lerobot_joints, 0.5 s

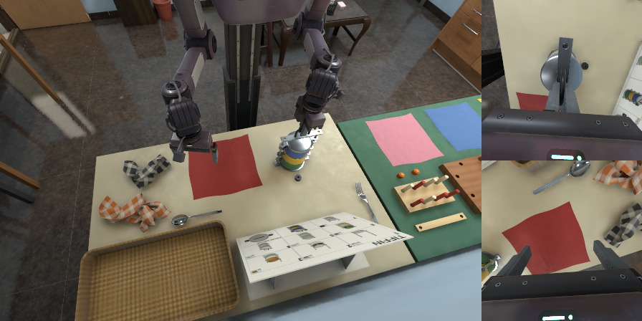R joints -15 -11 18 116 -30 -100 28, 354 -266 204, 0 0 -100, -32 -95 0, 110. L joints -18 0 -14 117 -24 -101 128, 334 111 207, 0 0 -100, 100 1 0, 7. Torso joints 944. Base. Camera 762 -223 844, -49 13 -86, 24 97 1
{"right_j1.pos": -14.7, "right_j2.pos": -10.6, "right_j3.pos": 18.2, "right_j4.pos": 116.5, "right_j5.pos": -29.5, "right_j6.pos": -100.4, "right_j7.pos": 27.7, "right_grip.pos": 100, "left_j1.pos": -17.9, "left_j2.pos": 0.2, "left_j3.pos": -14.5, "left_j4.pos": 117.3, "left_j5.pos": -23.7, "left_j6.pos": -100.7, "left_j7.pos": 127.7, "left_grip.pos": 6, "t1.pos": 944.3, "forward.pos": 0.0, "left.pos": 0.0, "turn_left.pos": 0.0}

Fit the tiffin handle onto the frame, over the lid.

{"right_j1.pos": -14.7, "right_j2.pos": -10.6, "right_j3.pos": 18.2, "right_j4.pos": 116.5, "right_j5.pos": -29.5, "right_j6.pos": -100.4, "right_j7.pos": 27.7, "right_grip.pos": 100, "left_j1.pos": -17.6, "left_j2.pos": 0.6, "left_j3.pos": -15.2, "left_j4.pos": 116.6, "left_j5.pos": -23.5, "left_j6.pos": -100.2, "left_j7.pos": 128.3, "left_grip.pos": 0, "t1.pos": 944.3, "forward.pos": 0.0, "left.pos": 0.0, "turn_left.pos": 0.0}
